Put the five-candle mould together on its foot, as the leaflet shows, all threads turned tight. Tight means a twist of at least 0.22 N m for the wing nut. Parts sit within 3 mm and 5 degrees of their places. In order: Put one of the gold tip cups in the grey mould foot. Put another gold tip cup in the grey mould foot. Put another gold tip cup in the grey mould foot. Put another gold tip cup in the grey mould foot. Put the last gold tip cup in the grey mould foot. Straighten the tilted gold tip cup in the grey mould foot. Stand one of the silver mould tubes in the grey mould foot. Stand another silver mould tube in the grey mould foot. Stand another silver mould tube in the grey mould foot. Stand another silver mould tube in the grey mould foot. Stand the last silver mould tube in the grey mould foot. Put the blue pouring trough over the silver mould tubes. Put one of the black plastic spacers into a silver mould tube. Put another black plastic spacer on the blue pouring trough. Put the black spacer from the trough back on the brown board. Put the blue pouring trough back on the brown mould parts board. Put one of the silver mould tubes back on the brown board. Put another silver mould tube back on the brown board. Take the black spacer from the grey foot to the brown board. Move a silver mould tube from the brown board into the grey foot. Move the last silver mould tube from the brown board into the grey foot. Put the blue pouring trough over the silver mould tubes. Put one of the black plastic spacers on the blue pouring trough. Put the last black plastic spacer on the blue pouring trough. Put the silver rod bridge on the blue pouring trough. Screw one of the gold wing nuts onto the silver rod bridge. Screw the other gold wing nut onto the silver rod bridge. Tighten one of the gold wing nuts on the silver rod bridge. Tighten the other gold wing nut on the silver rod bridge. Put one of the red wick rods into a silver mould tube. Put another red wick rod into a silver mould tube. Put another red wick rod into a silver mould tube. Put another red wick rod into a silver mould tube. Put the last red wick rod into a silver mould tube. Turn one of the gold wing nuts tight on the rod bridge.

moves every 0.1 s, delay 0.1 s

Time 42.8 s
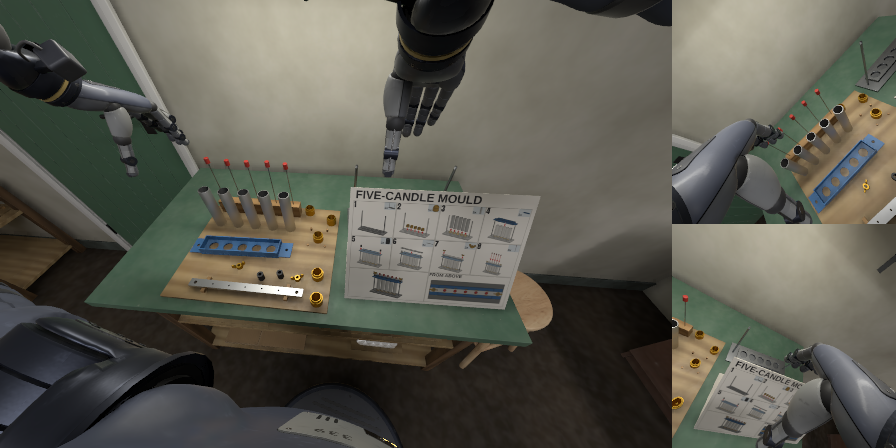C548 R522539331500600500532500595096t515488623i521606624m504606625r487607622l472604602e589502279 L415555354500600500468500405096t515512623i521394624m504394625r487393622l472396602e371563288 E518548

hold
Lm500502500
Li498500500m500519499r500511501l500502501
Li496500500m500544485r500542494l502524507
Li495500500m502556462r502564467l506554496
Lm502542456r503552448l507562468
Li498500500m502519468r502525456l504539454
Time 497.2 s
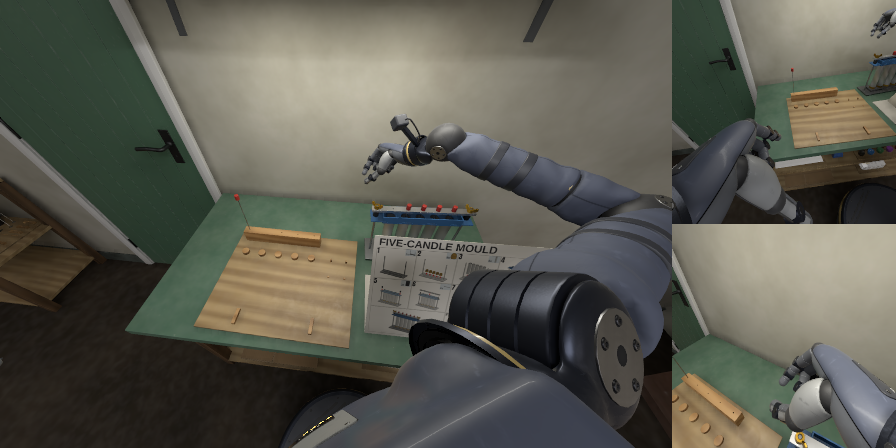C547 R519589387443582499492496600010t515529624i515565625m507543574r490540566l479539560e613558314 L379589260549587504508500400072t515512623i516395624m506457574r490460566l478461560e384584169 E465547

R444501506499502500500
R444504505e458472540
R445507505499501501500
R445510504499502501500
R445510505
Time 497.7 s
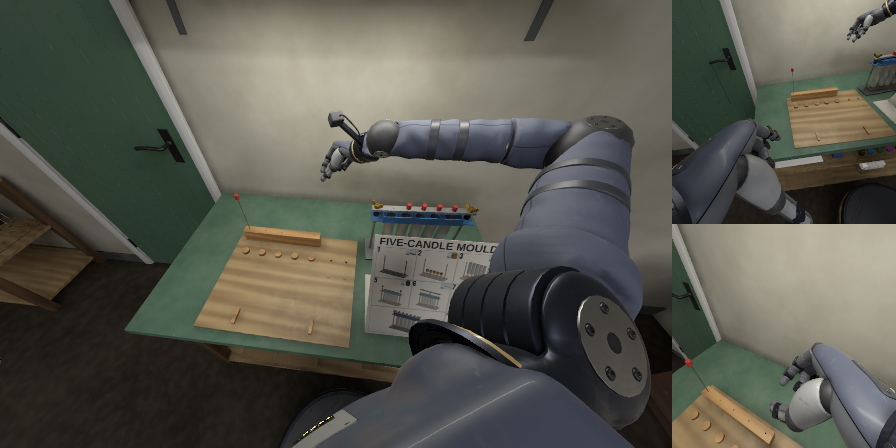C547 R489590390443582498494498600010t515529624i515565625m507543574r490540566l479539560e593541336 L379588260550587504508500400072t515512623i516395624m506457574r490460566l478461560e384583169 E465547

R446512505500502500500
R446513505e446494522
R446514505500501500500e445497518
R446514506500501500500e443503515
R447515506500502500500e443507511
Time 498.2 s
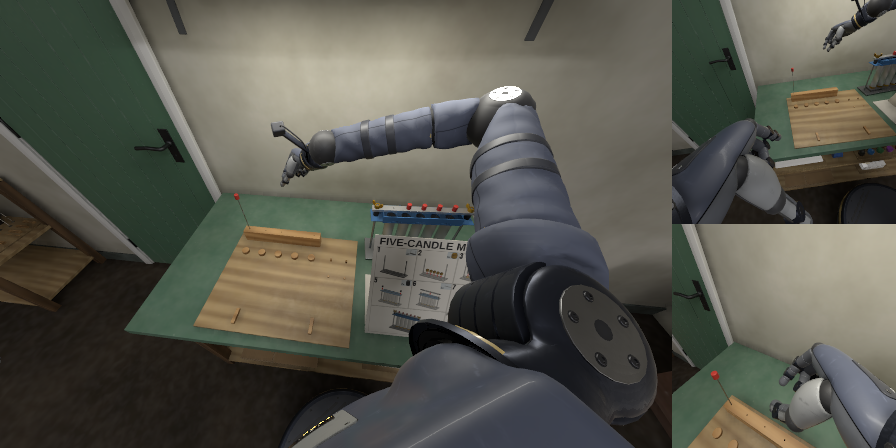C547 R460597393443582499496499600010t515529624i515565625m507543574r490540566l479539560e564537350 L379588260550587504508500400072t515512623i516395624m506457574r490460566l478461560e384583169 E465547

R447516507e444507506
R448516507499502500500
R449516507
R453516507
R465516506
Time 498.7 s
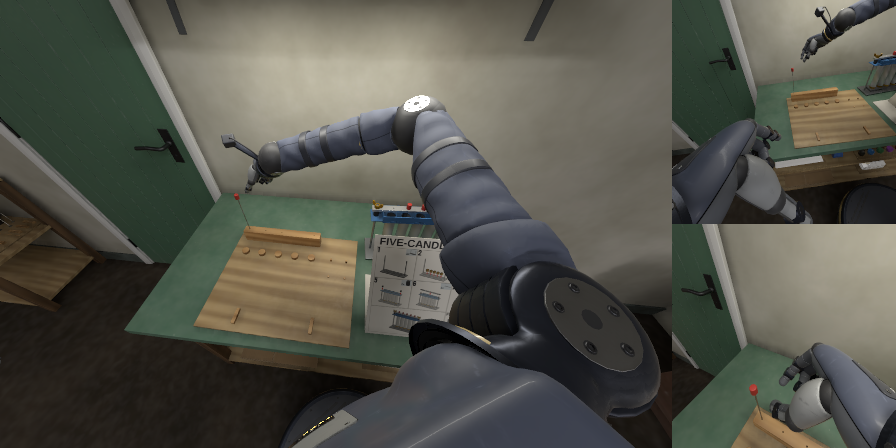C547 R431605396443582499498500600010t515529624i515565625m507543574r490540566l479539560e534542353 L380588260550587504508500400072t515512623i516395624m506457574r490460566l478461560e385583169 E465547

R478516505e472513495
R491519504e485510496
R498521502500501501500
R501515501
hold
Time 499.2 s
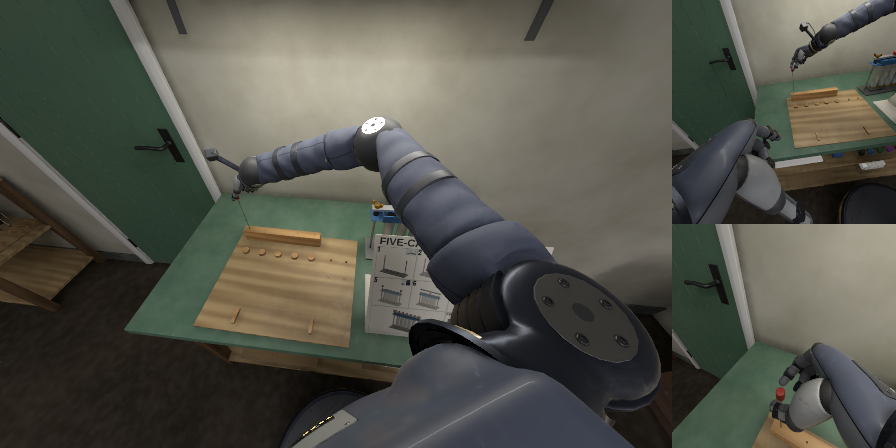C547 R420615398442582499499500600010t515529624i515565625m507543574r490540566l479539560e520549351 L380588260550587504508500400072t515512623i516395624m506457574r490460566l478461560e384583169 E465547

hold
hold
hold
R501500501t500503500i500497500
R501500502t500504500i500496500
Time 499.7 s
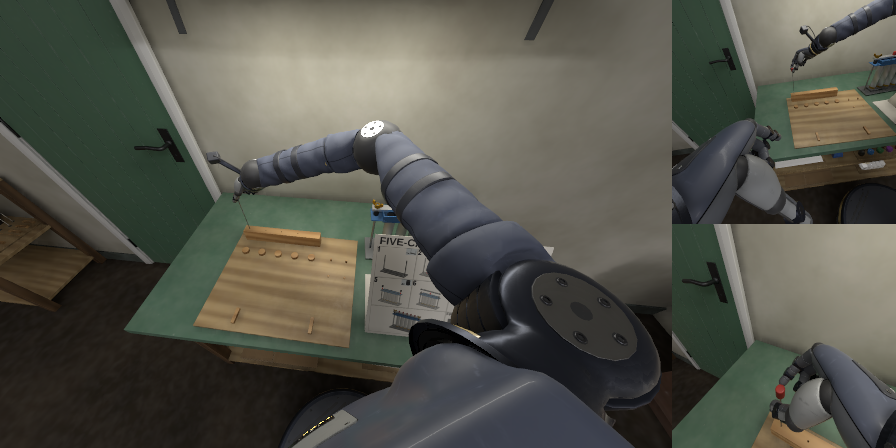C547 R420616398442582499499500600010t515529624i515565625m507543574r490540566l479539560e520550351 L379588260550587504508500400072t515512623i516395624m506457574r490460566l478461560e384583169 E465547

R500500502
Rt500503500i500496500
Rt500503500i500496500
Rt500503500i500496500
Rt500499500
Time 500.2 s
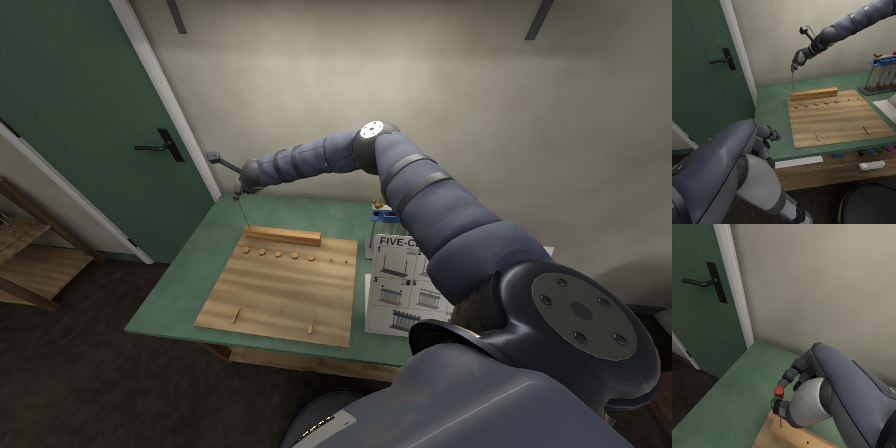C547 R420616399442582499499500600003t515533624i516560625m507543574r490540566l479539560e520550351 L379588260550587504508500400072t515512623i516395624m506457574r490460566l478461560e384583169 E465547

Rt500503499i500496499
Rt500508497i501493497m500500497r500500497l500500498
R500498500t501512496i502490496
R500487500t501511497m500500497r500500497l501500497
R501473500m500500497r500500497l501501497
R501463500m500500497r500500497e506479501
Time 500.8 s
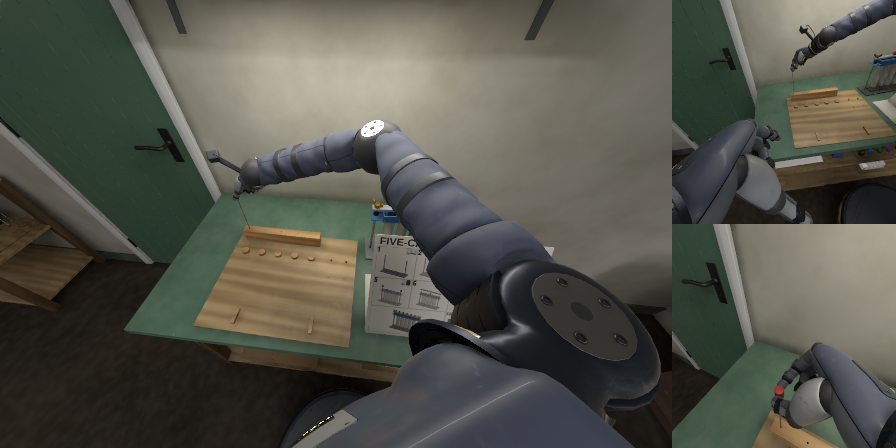C547 R420615399442582499500501600001t515534624i516558625m507544571r490540563l479539557e520549351 L379588260550587504508500400072t515512623i516395624m506457574r490460566l478461560e384583169 E465547

R503460499m500500497r500500497l500500498e507474500
R511461499500499499500m500500497r500500497l500500498
R520465499500498499500
R530465499500497500500t502510497m500500497r500501497l500501498
R539466498500496500500
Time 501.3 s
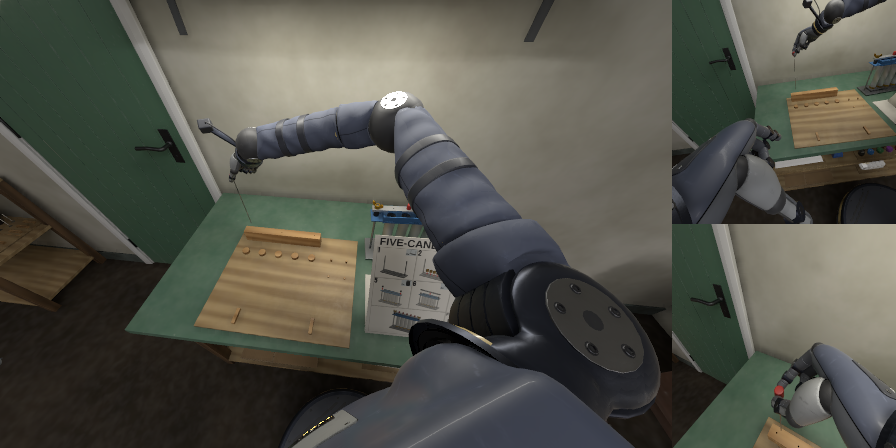C547 R424595399443582499498500600002t515534624i516558625m507544567r490540559l479540554e528538352 L380589260550587504508500400072t515512623i516395624m506457574r490460566l478461560e385583169 E465547

R544468497500496500500m500500497l500501498e549481499
R545470496500497500500e549484496
R545473495500497500500m500501498r499501499l500501499e549489494
R546475495500496500500e549494492
R548477496500496500500e550496489
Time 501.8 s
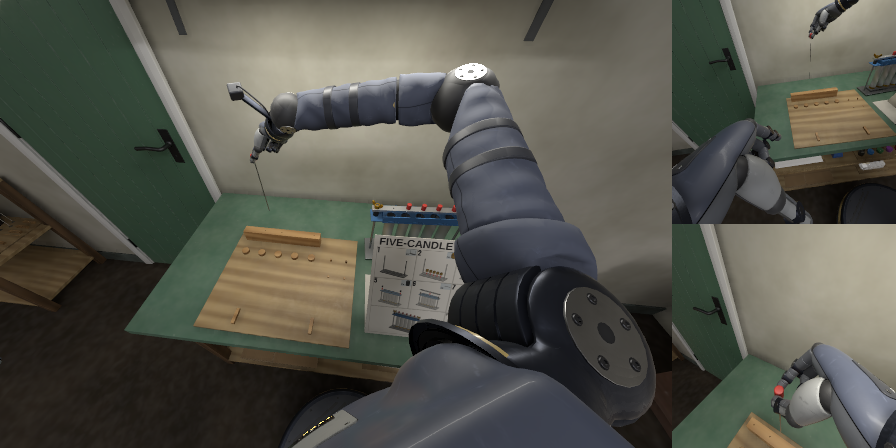C547 R446579397442582496493499600002t515534624i516558625m507544563r490541557l478541551e553529351 L379588260550587504508500400072t515512623i516395624m506457574r490460566l478461560e384583169 E465547

R549478496500496500500r500502499
R550480496500496500500
R550481495500496499500
R549482495500497499500
R549483495500497500500
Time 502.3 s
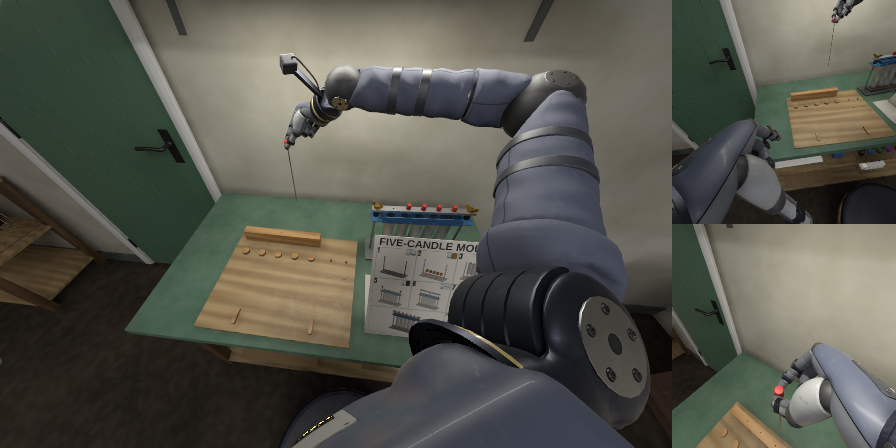C547 R472567394443582493486499599002t515534624i516558625m507545563r490543556l478542551e579531343 L379588260550587504508500400072t515512623i516395624m506457574r490460566l478461560e384583169 E465547

R551485494500496500500
R552486494500496500500
R552487494500497500500
R551489494500497499500
R551490494500496499500
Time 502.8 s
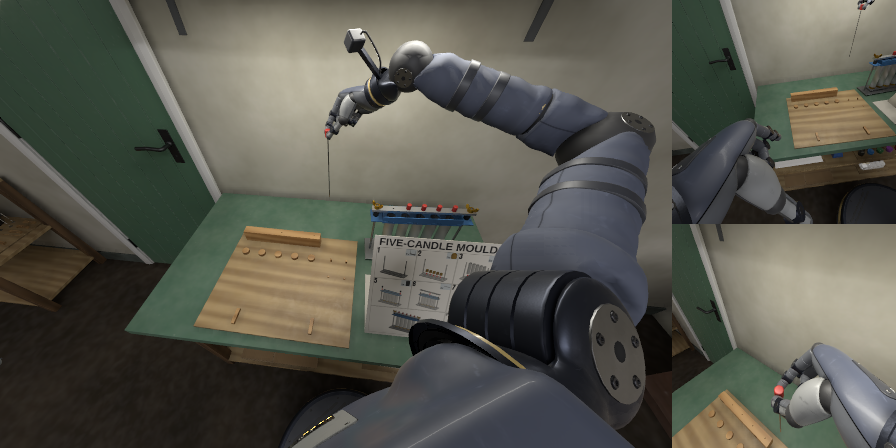C547 R499559390443582490480498598002t515534624i516558625m507545563r490543556l478542551e599541331 L379588260550587504508500400072t515512623i516395624m506457574r490460566l478461560e384583169 E465547

R552491494500496500500
R553493493499497500500
R553495493499497499500
R550498493500497499500e512525480
R546502494500498500500
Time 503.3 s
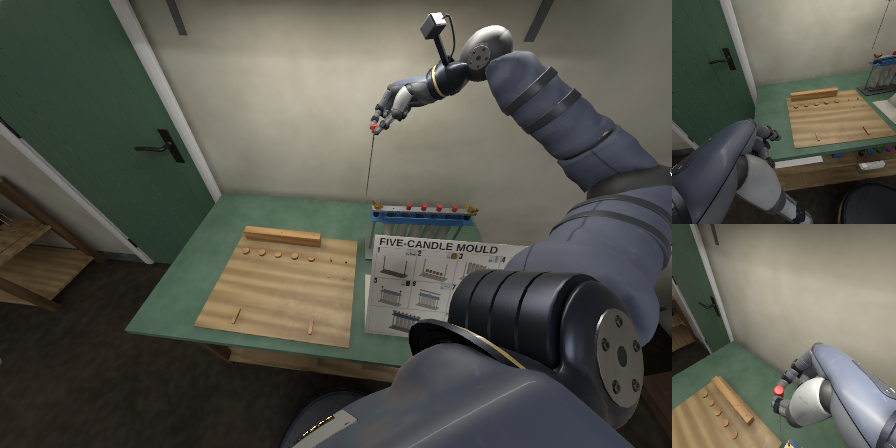C547 R527555386444582487474498597002t515534624i516558625m507545563r490543556l478542551e611553318 L379588260550587504508500400072t515512623i516395624m506457574r490460566l478461560e384583169 E465547

R535506495
R524510497
R512515498
R505517499500499499500
R501512500
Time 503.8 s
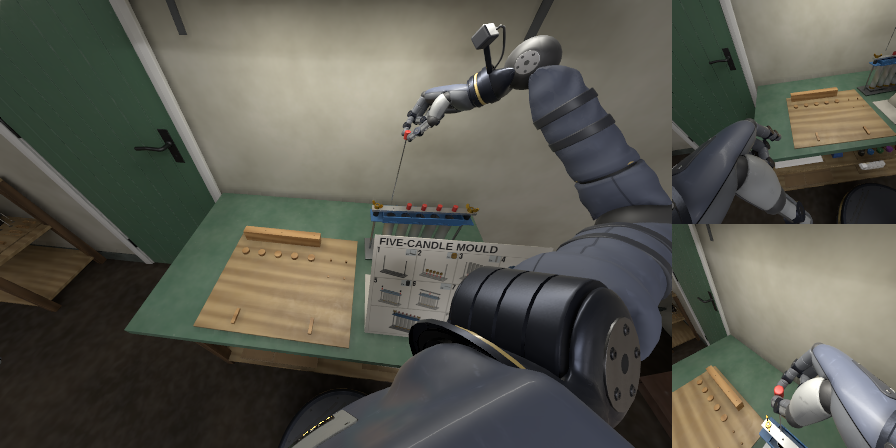C547 R544559383444582486472498596002t515534624i516558625m507545563r490543556l478542551e615563310 L379588260550587504508500400072t515512623i516395624m506457574r490460566l478461560e384583169 E465547

hold
hold
R500500500
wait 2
R502501498
R504502497
R504502497
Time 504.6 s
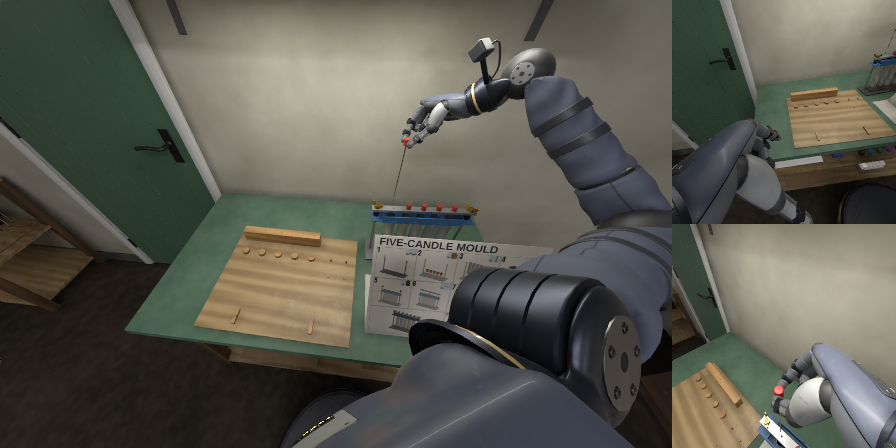C547 R544562383445582485472498596002t515534624i516558625m507545563r490543556l478542551e616564308 L379588260550587504508500400072t515512623i516395624m506457574r490460566l478461560e384583169 E465547

R503502498
R502502499
R501502500
R500503500
R500504500
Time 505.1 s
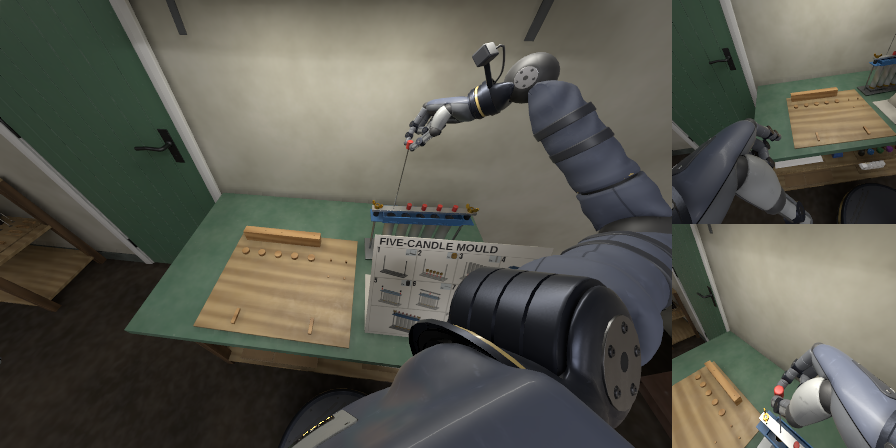C547 R546563382445582485472498596002t515534624i516558625m507545563r490543556l478542551e616565307 L379588260550587504508500400072t515512623i516395624m506457574r490460566l478461560e384583169 E465547

R500505500
R500505500
R500504500
hold
hold
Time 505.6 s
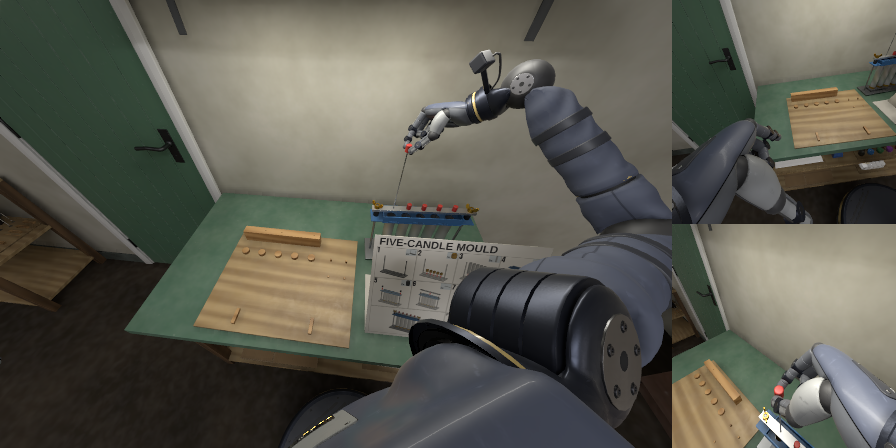C547 R546566382445582485472498596002t515534624i516558625m507545563r490543556l478542551e616566306 L379588260550587504508500400072t515512623i516395624m506457574r490460566l478461560e384583169 E465547

hold
R500508500e499506499
R501519500
R501530500
R500538500
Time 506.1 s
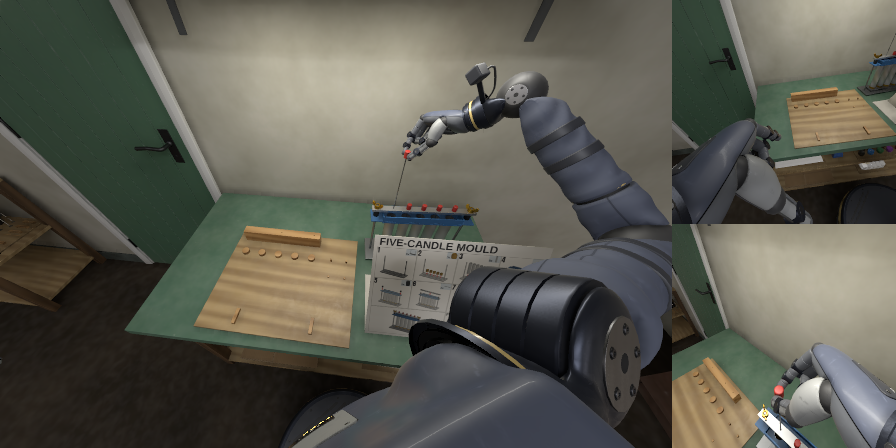C547 R546571382445582485472498596002t515534624i516558625m507545563r490543556l478542551e617568305 L379588260550587504508500400072t515512623i516395624m506457574r490460566l478461560e385583169 E465547

R500543501t503510497i501491497e503511487
R501544501e502511488
R500544501e501510490
R500544501e501508491
R501544500e501506492
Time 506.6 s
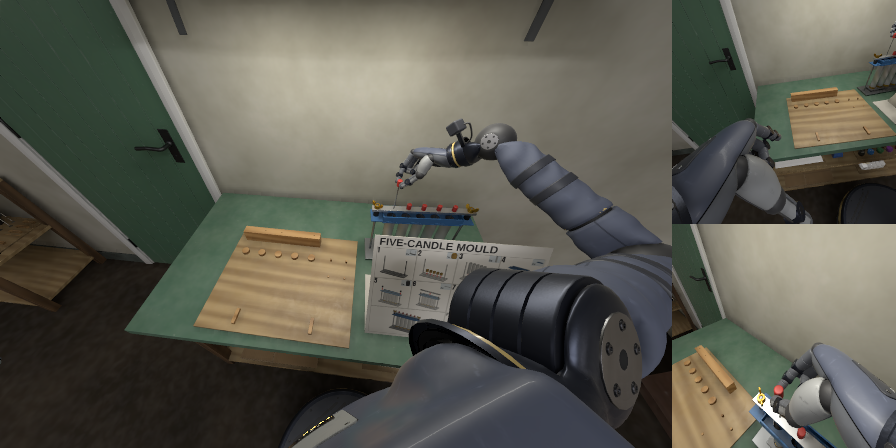C547 R546594383445582485471498596002t517534624i516558625m507545563r490543556l478542551e618573299 L379588260550587504508500400072t515512623i516395624m506457574r490460566l478461560e384583169 E465547

R501541500e500506494
R500533500
R500524501
R501516500
R500508500t500510497
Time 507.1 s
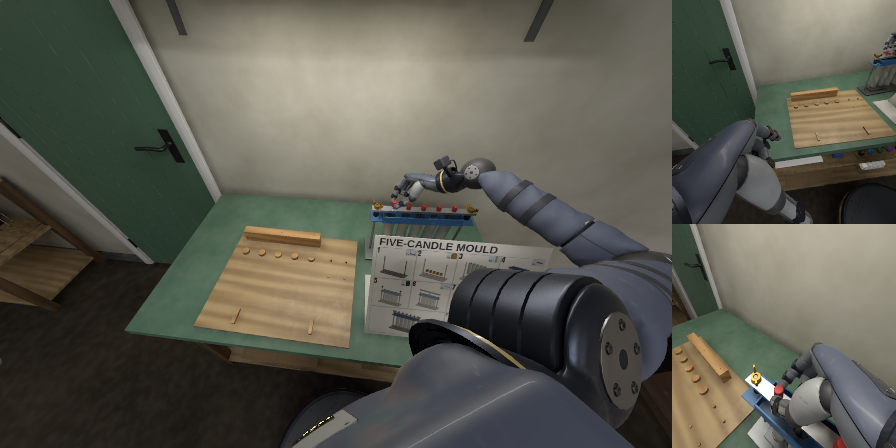C547 R546612383445582485472498596002t517534624i516558625m507545563r490543556l478542551e618575296 L379588260550587504508500400072t515512623i516395624m506457574r490460566l478461560e385583169 E465547

R500503500
hold
hold
hold
hold
hold
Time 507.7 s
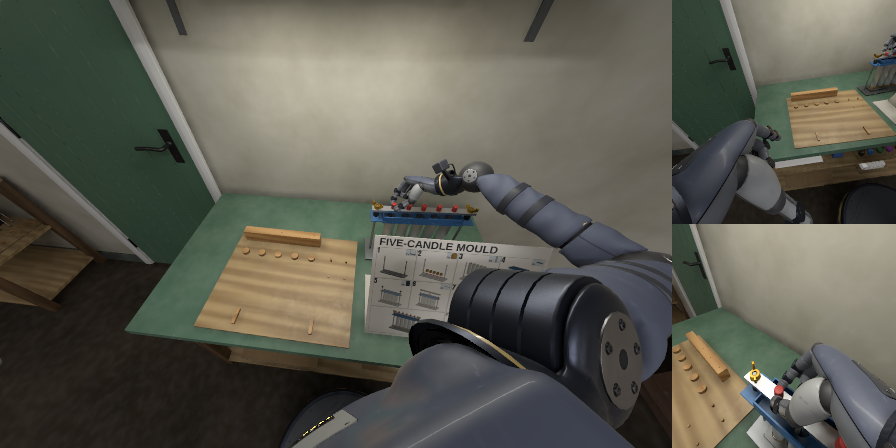C547 R546614383445582485472498596002t516534624i516558625m507545563r490543556l478542551e618575296 L379588260550587504508500400072t515512623i516395624m506457574r490460566l478461560e385584169 E465547

hold
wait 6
Rt500505499i501495499
Rt499500500i500499500
Rt500498500i500501500
Rt500497500i499503500
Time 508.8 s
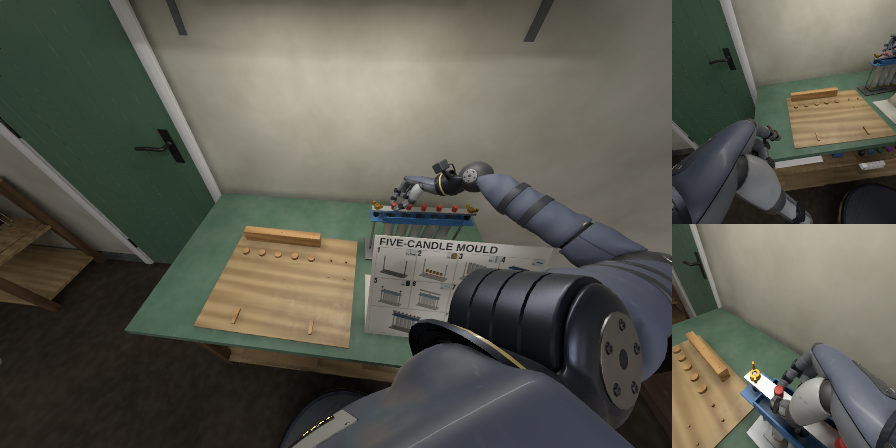C547 R546614383445582485472498596004t516533624i516559625m507545563r490543556l478542551e618575296 L379588260550587504508500400072t515512623i516395624m506457574r490460566l478461560e385583169 E465547

Rt501497500i500504500
Rt500496500i499506500m500500502r500499502l500499501
Rm500497504r500497503l500499504
Rt499497500m500499507r500499505l500499503
Ri500502500m500500504r500499503l501499505
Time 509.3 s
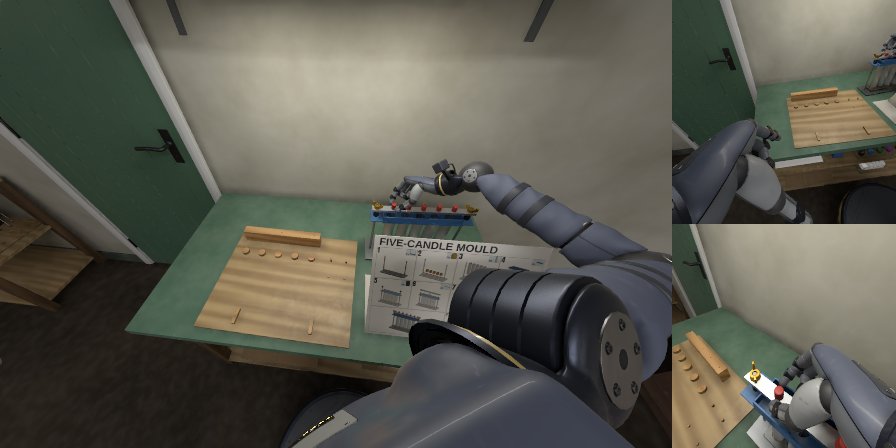C547 R546614383445582485472498596011t516528624i515565625m507543566r490541558l478540553e618575296 L379588260550587504508500400072t515512623i516395624m506457574r490460566l478461560e385583169 E465547

Rm500500503r500501505l500500503
R500494500m499500502r500499505l500500503
R500484500501498500500r500499505l500500502
R498475500502494498500m500500502e499498505
R496469500504488496500m500500502
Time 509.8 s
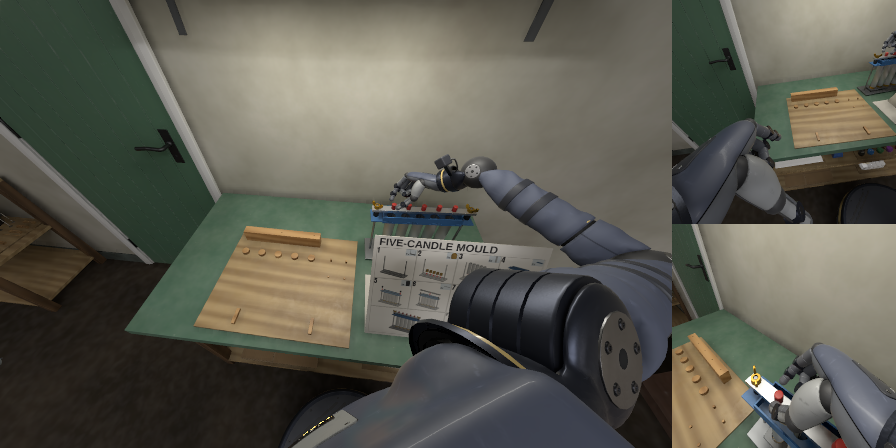C547 R546609383445582485470497595013t515527624i515567625m506543570r490540565l478540558e618575297 L379588260550587504508500400072t515512623i516395624m506457574r490460566l478461560e384583169 E465547

R493466500506484496500m500500502l501500501
R492465499507483496500m500500502
R492465499507483495500m500500502l501499501
R491465499507483495500m500501502
R490465499506483495500e493485521
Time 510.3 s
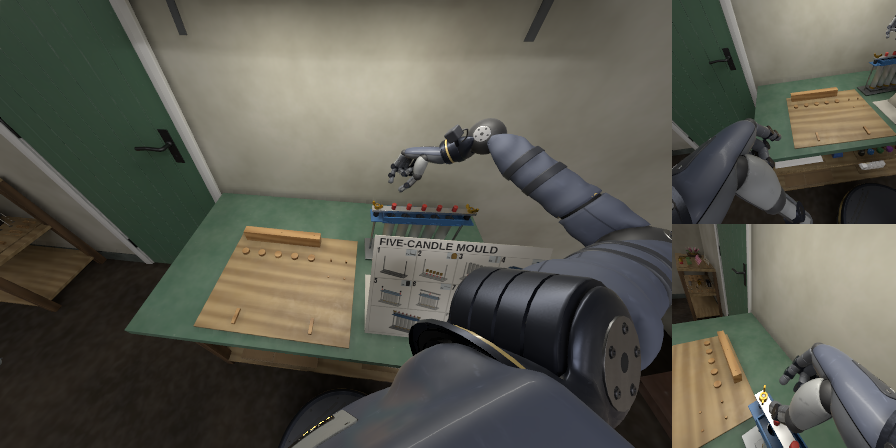C547 R543592383458589481443491582013t515527624i515567625m506543573r490540566l479539559e616570304 L379588260550587504508500400072t515512623i516395624m506457574r490460566l478461560e384584169 E465547

R490465499506483496500
R490466499506483496500
R489468499506484496500
R490473499506486496500
R491480500504490497500
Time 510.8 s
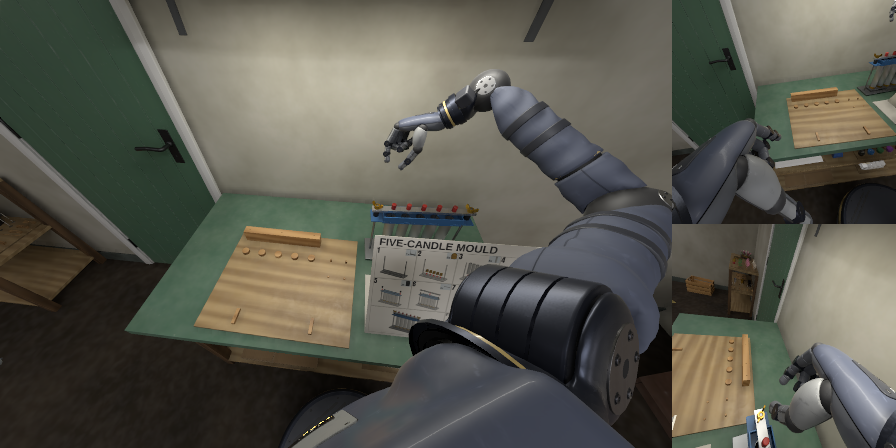C547 R538574382471594480421488559013t515527624i515567625m506543574r490540566l479539560e613559315 L379589260550587504508500400072t515512623i516395624m506457574r490460566l478461560e385584169 E465547

R492490500503493498500
R493500501502494498500
R494511502503492498500
R494521502505489497500
R495529502506486496500
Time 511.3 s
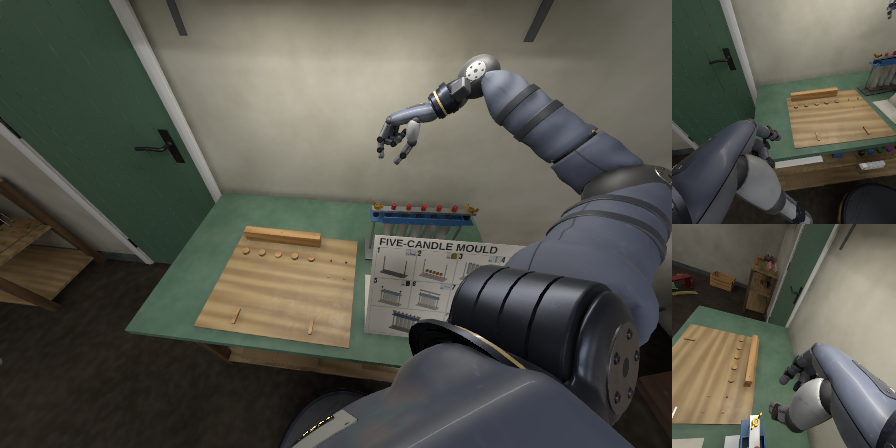C547 R534573383478596482412488545013t515527624i515567625m506544574r490540566l479539560e610553320 L379589260550587504508500400072t515512623i516395624m506457574r490460566l478461560e385584169 E465547

R496534501506484496500
R497534501507483496500
R498535501507483495500
R498535501507484495500
R499535500507484496500
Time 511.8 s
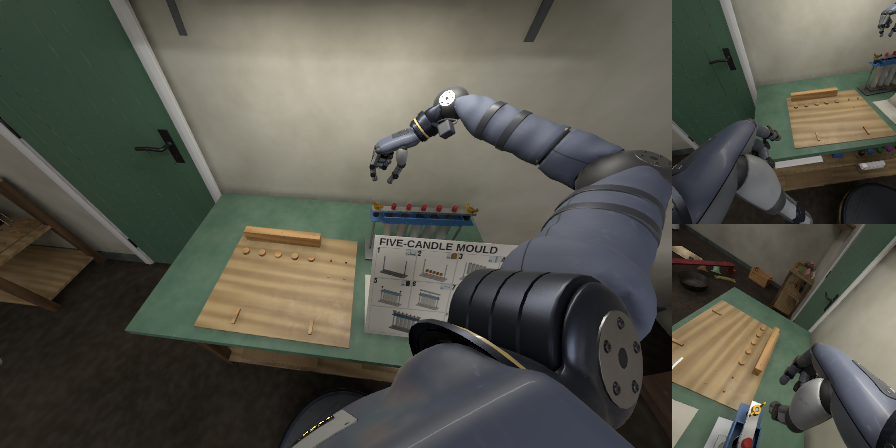C547 R533591384491599490402493516013t515527624i515567625m506544574r490540566l479539560e607549323 L379589260550587504508500400072t515512623i516395624m506457574r490460566l478461560e385584169 E465547

R499534499507483496500e493499509
R499535499506483495500e492500511
R499533500505487496500
R500529500503493498500
R500520499
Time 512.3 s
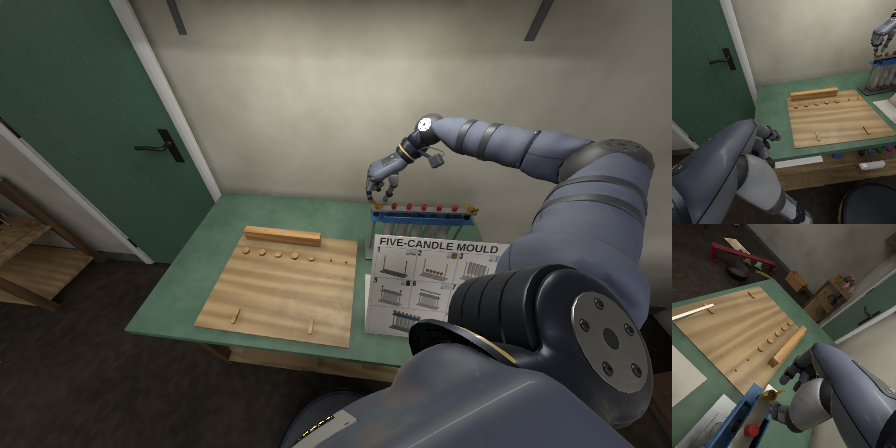C547 R533609384500600499401500488013t515527624i515567625m506544574r490540566l479539560e603548328 L379588260550587504508500400072t515512623i516395624m506457574r490460566l478461560e384583169 E465547

R500509499501499500500
hold
R500500500
hold
Rt500502500i500498500
Rt500509498i501491498m500500499r500500498l500500499
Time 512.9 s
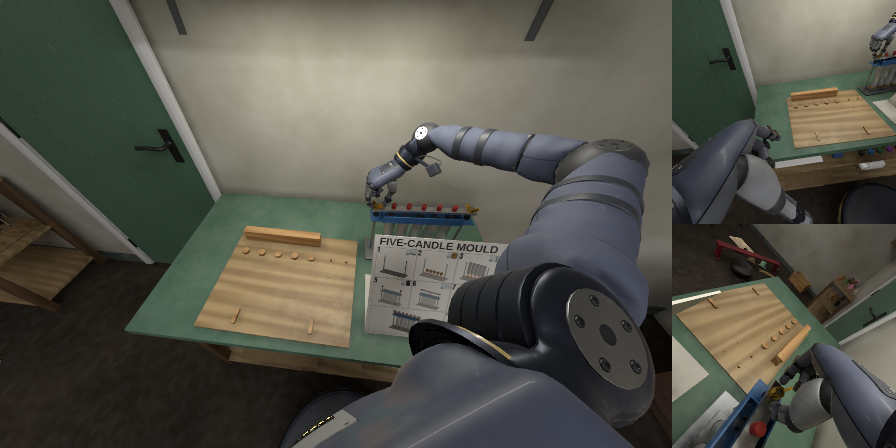C547 R533613384500600500401500487013t515527624i515567625m506544574r490540566l479539560e602548329 L379588260550587504508500400072t515512623i516395624m506457574r490460566l478461560e384583169 E465547

Rt500502500i500498500m499500500r500500499l500501500
Rt501509498i501491498m500500498r500500498l500500499
Rt501510497i501490497m500500497r500500497l500500497
Rt501510497l501500497
R500499500500507500500t500507498i501492498m500500497r500500497
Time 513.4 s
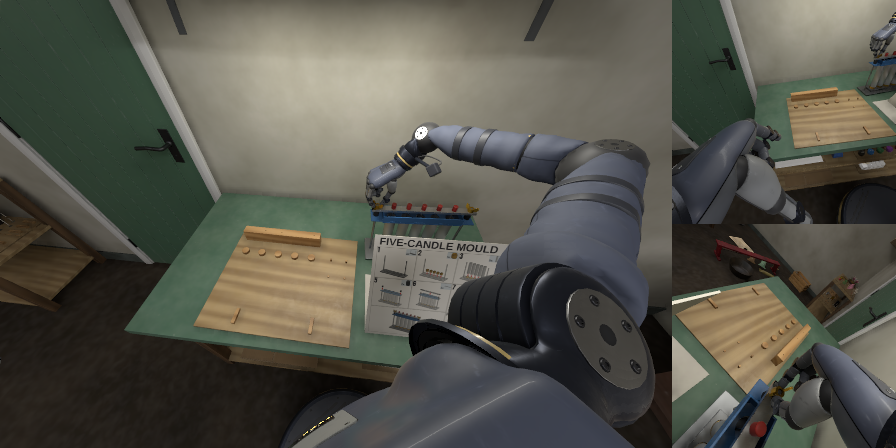C547 R533613384500600500401500487003t515534623i516561624m506544571r490540563l479539557e602548329 L379588260550587504508500400072t515512623i516395624m506457574r490460566l478461560e384583169 E465547

R500499500500520500500t500505499i501494499m500500497r500500497l501501498
R500499500500529500500t500501500i500499500m500500497l500500498
R500499500500532501500t501500500m500500497r500501498l500500498
R500500500500529501500l500501499
R500500501500524500500t502502500m500501500l500501500
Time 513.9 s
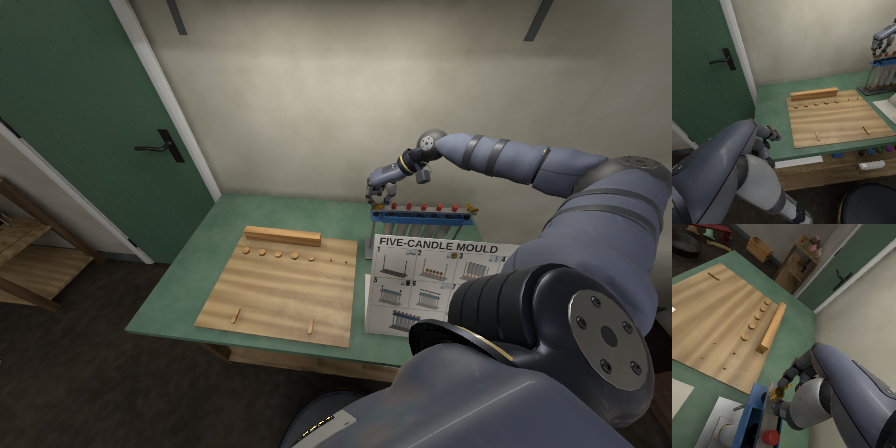C547 R532613384500600499404500528005t513532623i516561625m506544567r490540560l479540554e608552323 L379588260550587504508500400072t515512623i516395624m506457574r490460566l478461560e384583170 E465547

R501500502500520500500t503501500i499500500m500500502r500501501l500500501
R501500502500519500500t504501500i499501500m500500503r500500502l500499502
R501500502500520500500t506500500m500499503r500500503l500499502
R502500503500520500500i498502500l500500502
R502500503501516500500t509500501m500500502r500500502
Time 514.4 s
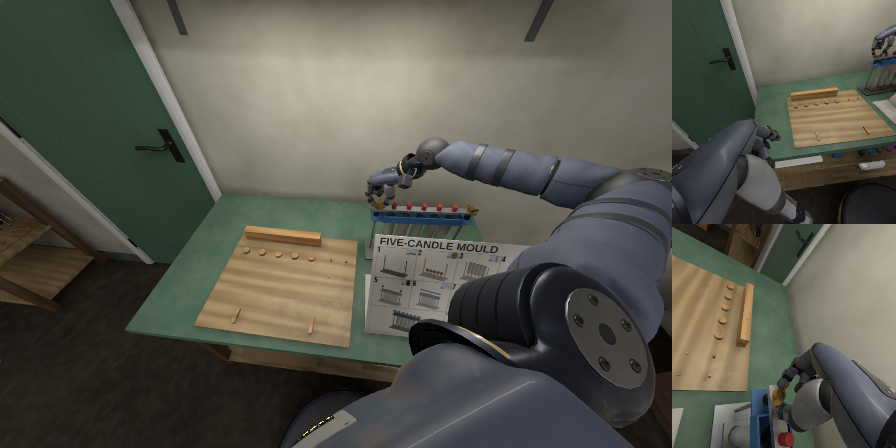C547 R532613383500600499420501561006t505530623i517560625m506543570r491541562l478540556e611554319 L380588260550587504508500400072t515512623i516395624m506457574r490460566l478461560e385583170 E465547

R503500503501509500500m500500502l501500502
R503500504t512502501i498502500
hold
Ri498502501m500500499l500500499
R503500503500494499500t510501501i498504501l500500499
R504500503500479499500t512495502i498510502m500500501r499500501l500500501
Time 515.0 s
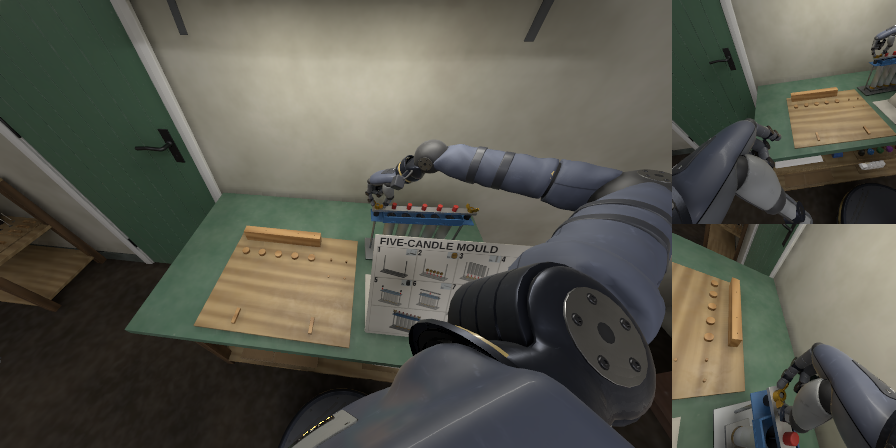C547 R532613383500600499426500568006t503530623i518559624m506543572r491541564l479540558e612554318 L380588260550587504508500400072t515512623i516395624m506457574r490460566l478461560e385583170 E465547

R504501504500468499500t511489502i498515501m500500503r499500502
R502500503500468500500t507487501i497516500l500500502
R501498503500475501500t506488500i498516500r500500502
R500494501500480500500t502495500i499508500
R499488500500483500500i500502500
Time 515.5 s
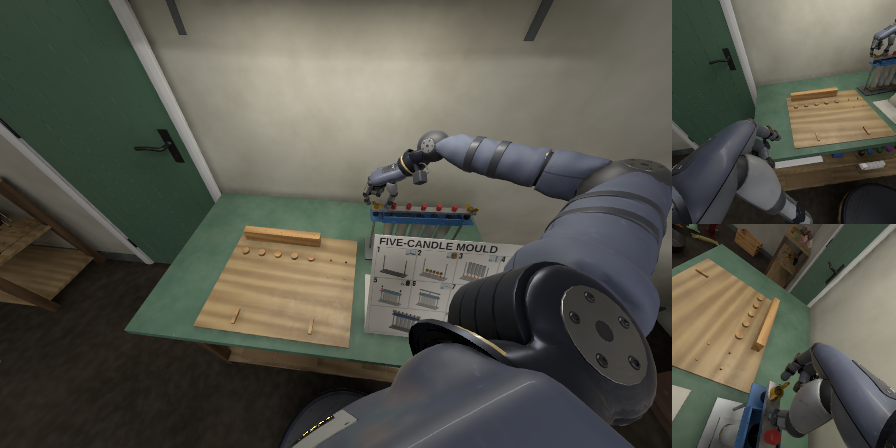C547 R533613384500600499404500527026t514518624i515576625m506543574r490541566l479540559e608552322 L379588260550587504508500400072t515512623i516395624m506457574r490460566l478461560e384583169 E465547

R499483499500488500500t500501500i500498500
R500481499
R495477498500497500500
R487474496500496500500
R476471494500495500500
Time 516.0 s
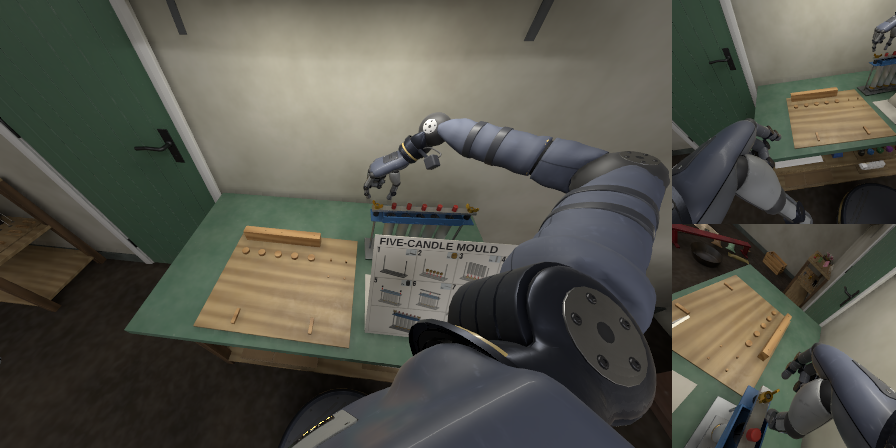C547 R532604384500600500400500509028t515517624i515577625m506543574r490541566l479540559e606550324 L379588260550587504508500400072t515512623i516395624m506457574r490460566l478461560e384583169 E465547

R466472491499494500500
R459477488499493500500e480482518
R457483487500492500500e478481519
R462487489501493500500
R471491490500495500500
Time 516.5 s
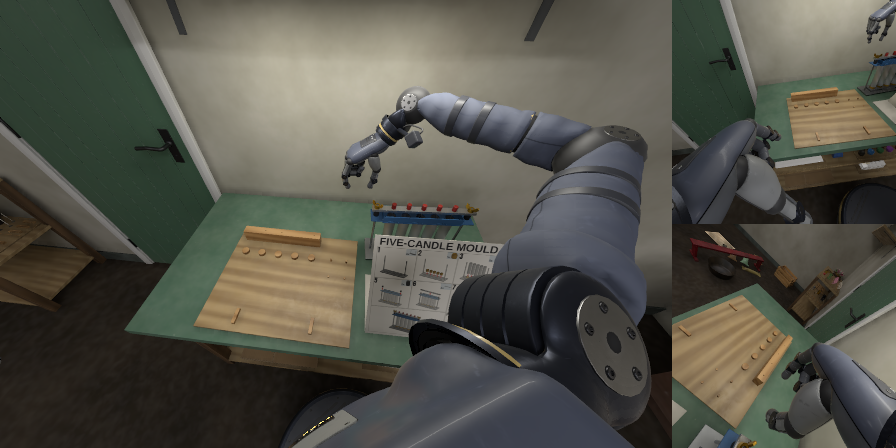C547 R514591379500600500400500497028t515517624i515577625m506543574r490541566l479540559e598543332 L379588260550587504508500400072t515512623i516395624m506457574r490460566l478461560e385583169 E465547

R482494494
R493498497
R499500499
hold
hold
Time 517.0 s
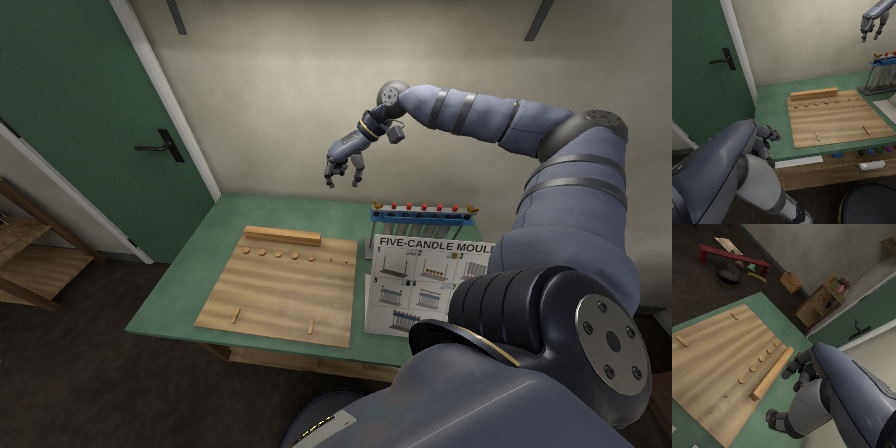C547 R505588376500600500400500492028t515517624i515577625m506543574r490541566l479540559e593540336 L379588260550587504508500400072t515512623i516395624m506457574r490460566l478461560e384583169 E465547

hold
hold
hold
hold
hold
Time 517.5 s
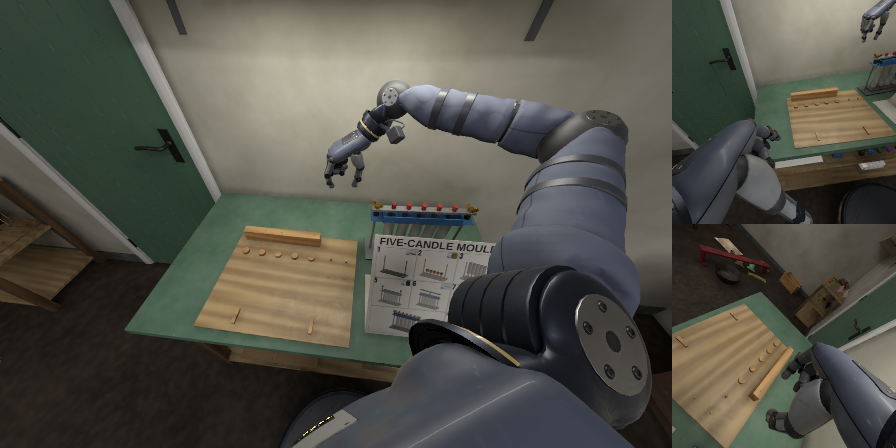C547 R505588376500600500400500492028t515517624i515577625m506543574r490541566l479540559e594541336 L379588260550587504508500400072t515512623i516395624m506457574r490460566l478461560e384583169 E465547

hold
hold
hold
hold
hold
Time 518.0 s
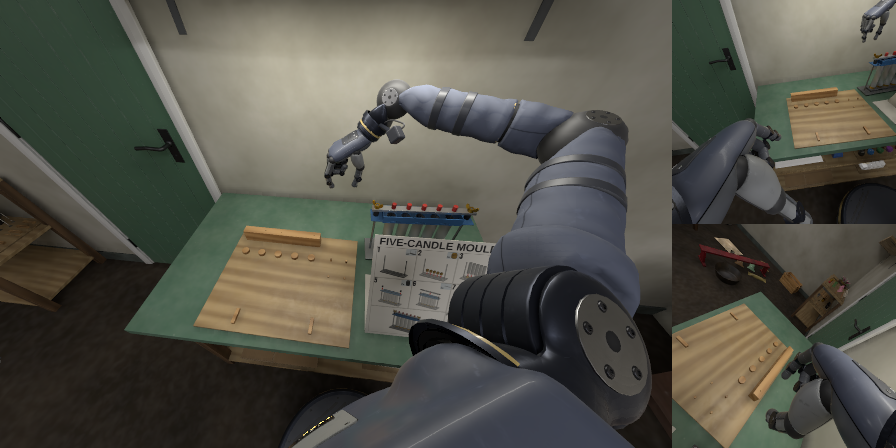C547 R505588376500600500400500492028t515517624i515577625m506543574r490541566l479540559e593541336 L379588260550587504508500400072t515512623i516395624m506457574r490460566l478461560e384583169 E465547

done
